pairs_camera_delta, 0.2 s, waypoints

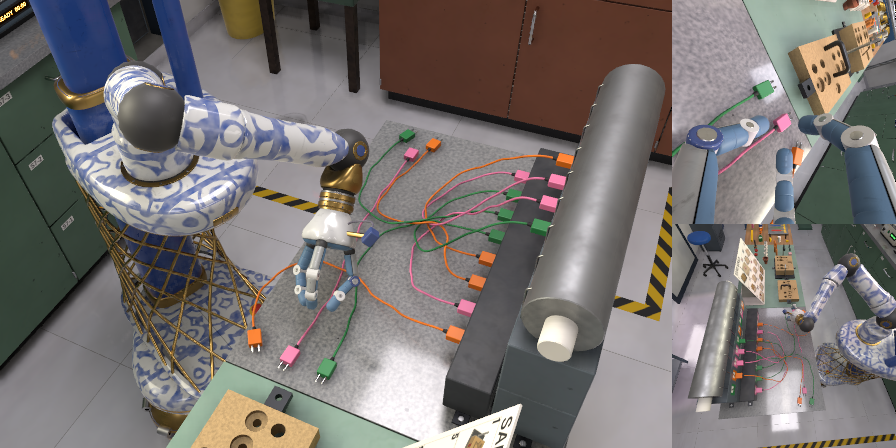R -31 124 1078, -20 98 -7, -94 -21 -26, 34, tips 0 -25 146, 22 12 147, -22 13 146. Base. Camera 1754, -6 -68 -73

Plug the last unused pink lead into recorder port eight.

position x=-17 y=+16 z=+11 rotation rx=-0.2 ry=+4.2 rz=+6.4 grip=+1 thumb thumb_x=+0 thumb_y=+1 thumb_z=+0 index index_x=+0 index_y=+0 index_z=+0 middle middle_x=+0 middle_y=+0 middle_z=+0 | base forward=+0 left=+0 turn_left=+0.0
